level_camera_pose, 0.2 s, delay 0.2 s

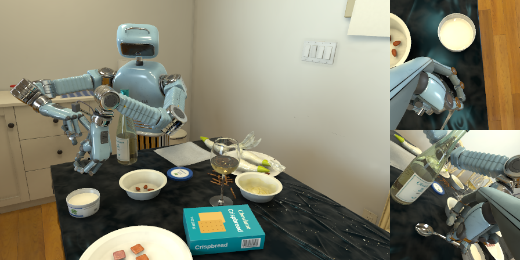R -394 381 918, 10 99 -14, 99 -11 -10, 17, tips 16 72 127, 26 105 128, 7 106 127, -10 63 72, -21 60 63. L -368 429 841, -82 49 30, -37 -85 37, 0, tips 16 -76 125, 26 -88 126, 5 -89 126, -10 -64 58, -22 -63 51. Camera 513, 1 33 94, 100 -4 0
R401595480510599486599489490017t500500500i500500500m500500500r500500500l500500500 L408607460418549530463415537000t500500500i500500500m500500500r500500500l500500500

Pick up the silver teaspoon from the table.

R393589484510599486599489490017r500500499l501500500 L416596453413550505456419539000t502489495i497506498m501507497r500499499l501501500
